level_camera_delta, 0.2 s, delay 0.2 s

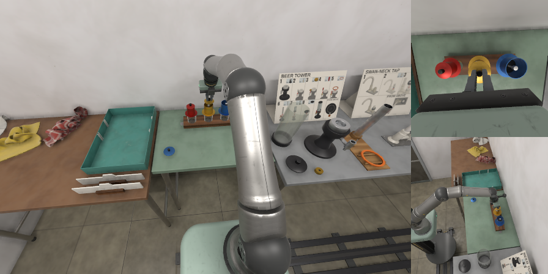R 22 534 738, -4 97 25, 99 0 14, 12. Base. Camera 725, 0 76 65, 100 0 0

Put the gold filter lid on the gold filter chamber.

R499505503500500500495 B500500500
